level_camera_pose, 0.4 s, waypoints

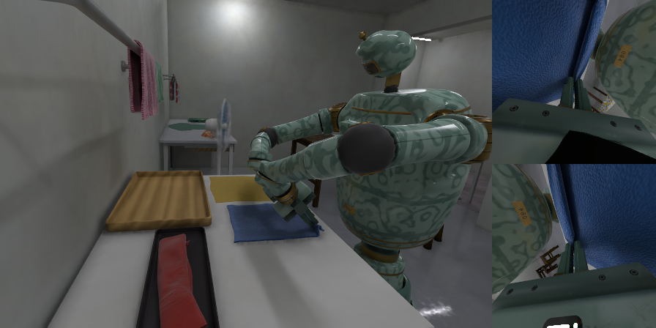R 196 360 842, 68 72 14, -71 69 -16, 5. L 219 359 708, 67 72 17, 70 -69 17, 5. Base. Camera 386, 1 26 97, 100 -6 0
R549590460568572514429569484005 L555590427567572517570431517005 B500500500

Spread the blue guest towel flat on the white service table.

R548591460572567515434574485006 L554591427572567518565426516006
